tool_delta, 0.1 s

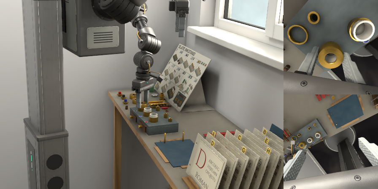R 151 244 1580, 0 100 0, 2 0 -100, 110. L 19 626 1829, 0 100 0, -57 0 -82, 48. Base. Camera 701, 1 30 95, 100 -3 0

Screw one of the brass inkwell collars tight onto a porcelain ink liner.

R499500500 L499500499500499559494
